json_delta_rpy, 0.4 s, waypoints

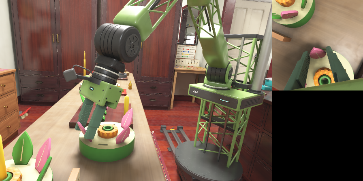R 1050 258 857, 38 5 -92, 14 -99 1, 41. Base. Camera 1169 643 1077, -55 -79 -25, -83 56 7

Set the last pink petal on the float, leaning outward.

{"arm": {"position": {"x": -36.1, "y": -36.7, "z": 40.7}, "rotation": {"roll": 0.7, "pitch": -0.1, "yaw": -8.0}}}
